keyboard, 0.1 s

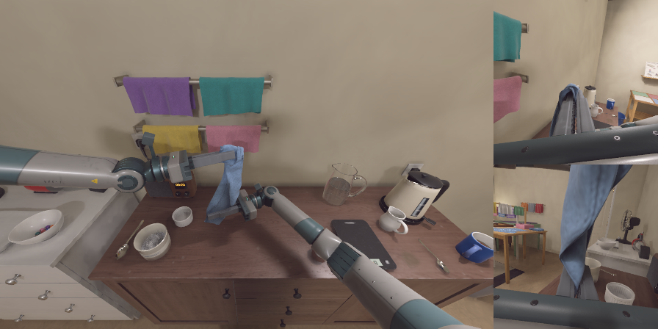R -138 518 402, -93 1 -37, -37 3 93, 5. L -49 257 417, 93 0 37, 36 -26 -90, 4. Base. Head 0 35. Camera 802, 0 58 82, 100 0 0

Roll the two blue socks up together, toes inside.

R> d6 r3 s6 k4 l1 x1 L> a2 f6 w4 x1
